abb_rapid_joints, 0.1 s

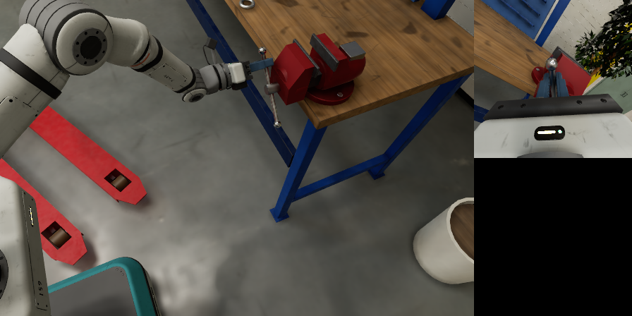R joints -29 65 82 32 -61 -58, 820 297 999, 100 1 0, 1 -75 66, 12. Torso joints 585. Camera 440 -274 1597, 25 46 -85, 91 -41 4
MoveAbsJ [-28.7,65.0,82.0,32.3,-61.1,-58.3], vmax, fine, tool0;
g_MoveTo 11.9;
Set_torso [584.6];

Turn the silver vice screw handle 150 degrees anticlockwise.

MoveAbsJ [-29.4,66.3,81.0,32.8,-62.0,-68.3], vmax, fine, tool0;
g_MoveTo 0.3;
